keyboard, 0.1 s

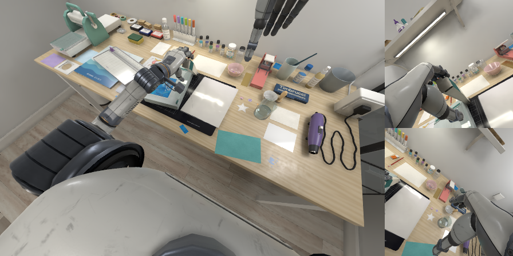R 147 171 312, 0 100 0, 48 0 88, 96, tips 15 -12 123, 21 106 124, 4 106 125, -13 107 122, -28 104 102. L -26 377 485, 33 78 54, -38 63 -68, 83, tips 15 2 125, 21 -96 125, 4 -96 125, -12 -96 122, -27 -93 108. Camera 1318, 0 89 46, 100 0 0

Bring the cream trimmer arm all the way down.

L> a4 f7 s12 k4 q1 j1 x5 thumb 0 -3 -1 index 0 6 0 middle 0 5 0 ring 0 5 0 little 1 5 3
